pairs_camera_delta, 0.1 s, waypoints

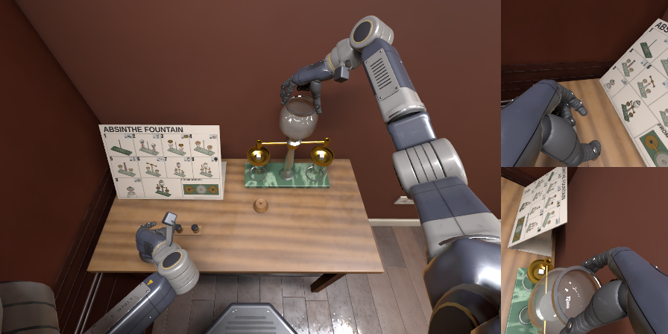R 150 -185 688, -1 59 80, -90 -36 26, 94, tips 16 -8 124, 24 99 126, 6 102 126, -10 41 59, -22 40 53. L -262 171 690, 1 -16 99, 100 0 -1, 26, tips 15 -18 124, 15 -75 126, 6 -44 74, -10 -40 66, -22 -39 60. Base. Head 0 54. Camera 834, 0 -59 -81

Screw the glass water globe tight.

R: position x=+0 y=+0 z=-1 rotation rx=+0.5 ry=-9.9 rz=-13.2 grip=-20 thumb thumb_x=-2 thumb_y=+5 thumb_z=+2 index index_x=+0 index_y=+2 index_z=+0 middle middle_x=+0 middle_y=-3 middle_z=+0 ring ring_x=+0 ring_y=-1 ring_z=+8 little little_x=+1 little_y=-1 little_z=+7 | L: position x=-1 y=+0 z=+0 grip=-1 thumb thumb_x=+0 thumb_y=+0 thumb_z=+0 index index_x=+0 index_y=+0 index_z=+0 middle middle_x=+0 middle_y=+0 middle_z=-1 ring ring_x=+0 ring_y=+0 ring_z=+0 little little_x=+0 little_y=+0 little_z=-1 | base forward=+0 left=+0 turn_left=+0.0 | head pan=+0.1 tilt=+0.0
